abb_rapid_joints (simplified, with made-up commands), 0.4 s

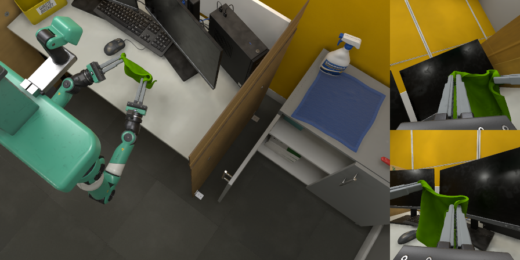R joints -13 -15 115 -81 10 -92, 408 -66 967, 90 38 21, 40 -91 -9, 3. L joints -6 -10 118 -86 24 -107, 411 53 1022, 81 -50 31, -40 -85 -34, 5. Torso joints 213. Base. Camera 25 -615 2313, 24 18 -95, 60 -80 0
T_ROB_R: MoveAbsJ [-12.5,-14.7,115.2,-81.2,10.0,-91.6], v10, fine, tool0;
T_ROB_R: g_MoveTo 2.8;
T_ROB_L: MoveAbsJ [-6.5,-9.5,117.8,-86.3,24.2,-106.7], v10, fine, tool0;
T_ROB_L: g_MoveTo 4.6;
Set_torso [212.7];
Set_base [0.0,0.0,0.0];

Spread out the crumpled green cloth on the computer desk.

T_ROB_R: MoveAbsJ [6.6,-17.3,122.1,-89.0,39.7,-80.2], v200, fine, tool0;
T_ROB_R: g_MoveTo 0.0;
T_ROB_L: MoveAbsJ [8.8,-15.6,123.3,-90.6,44.5,-86.5], v200, fine, tool0;
T_ROB_L: g_MoveTo 6.3;
Set_base [-0.2,-0.1,0.0];
